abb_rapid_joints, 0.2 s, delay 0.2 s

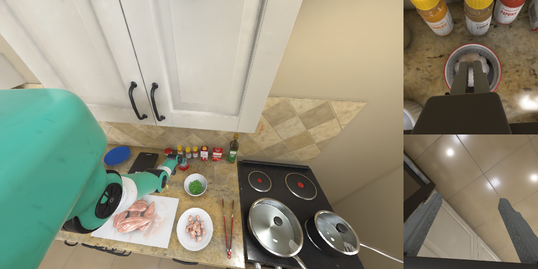R joints 11 36 20 0 -55 -137, 372 -268 931, 0 0 -100, -80 -60 0, 80. L joints 78 27 38 3 -31 -4, 107 691 978, 14 54 -83, 97 -24 0, 7. Torso joints 567. Base. Head 86 43. Camera 206 83 1810, 5 73 -68, 100 -7 0
T_ROB_R: MoveAbsJ [10.5,35.5,19.7,0.0,-54.9,-137.1], vmax, fine, tool0;
T_ROB_R: g_MoveTo 80.0;
T_ROB_L: MoveAbsJ [78.3,27.1,38.2,2.7,-31.3,-4.1], vmax, fine, tool0;
T_ROB_L: g_MoveTo 6.6;
Set_torso [567.3];
Set_base [0.0,0.0,0.0];
Set_head [85.8,43.1];

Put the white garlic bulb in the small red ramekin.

T_ROB_R: MoveAbsJ [10.5,35.3,20.2,0.0,-55.2,-137.1], vmax, fine, tool0;
T_ROB_L: MoveAbsJ [78.3,26.9,38.0,2.7,-30.8,-4.1], vmax, fine, tool0;
T_ROB_L: g_MoveTo 35.6;
Set_base [0.1,-0.1,0.0];
